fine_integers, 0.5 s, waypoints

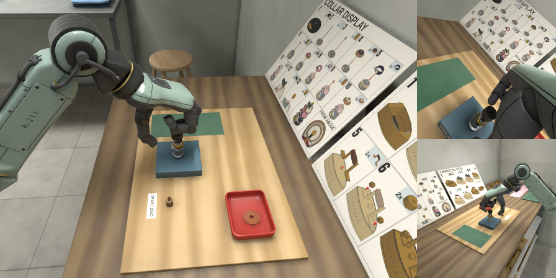R 758 127 90, 5 1 -100, 99 16 5, 39, tips 20 15 145, 20 93 138, 8 52 89, -13 49 80. Camera 685 -341 480, 24 72 -65, 96 -30 3
75842,12711,8990,20191,23654,535,3904,1970,1463,14452,2025,9336,13845,787,5219,8910,-1339,4868,8003

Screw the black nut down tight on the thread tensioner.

77318,12375,8257,15113,27262,634,2354,2185,2620,12890,2198,8396,13065,789,5216,8872,-1341,4867,7925
